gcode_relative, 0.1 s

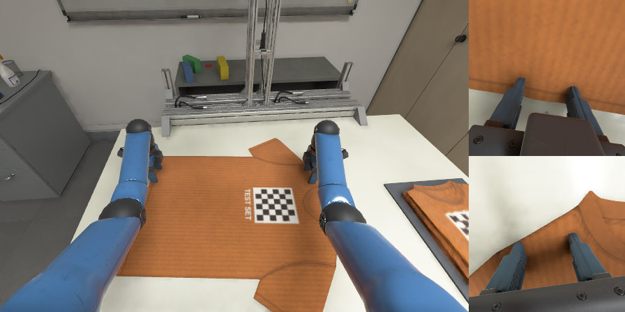R 681 -307 14, 0 0 -100, -100 0 0, 59. L 688 318 15, 0 0 -100, -100 0 0, 59. Base. Head 0 45. Camera 110 0 693, 71 0 -71, 0 -100 0

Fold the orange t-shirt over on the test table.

T1 G91 G1 X0.0 Y0.0 Z0.0 A0.0 B0.0 C0.0 S54.1
T2 G91 G1 X0.0 Y0.0 Z0.0 A0.0 B0.0 C0.0 S54.1
